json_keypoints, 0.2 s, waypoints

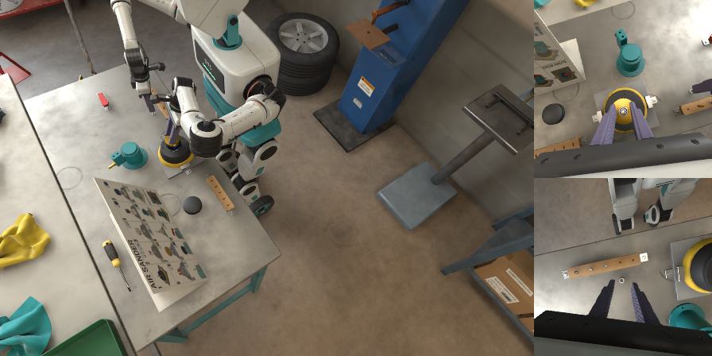R 342 -204 68, 0 0 -100, 35 94 0, 38. L 356 33 128, 34 -5 -94, -15 -99 0, 31. Base. Camera 526 801 1203, -32 -34 -88, -83 56 8
{"right": {"points": [342.0, -203.5, 187.8, 331.6, -230.9, 67.9, 351.9, -176.4, 67.7]}, "left": {"points": [315.6, 38.6, 240.5, 352.4, 7.4, 127.7, 360.2, 57.8, 127.8]}, "base": [0.0, 0.0, 0.000]}

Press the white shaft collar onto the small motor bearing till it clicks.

{"right": {"points": [342.5, -204.3, 179.8, 332.2, -231.8, 59.9, 352.5, -177.2, 59.8]}, "left": {"points": [315.3, 40.3, 249.5, 352.2, 9.6, 136.6, 359.8, 60.1, 136.9]}}
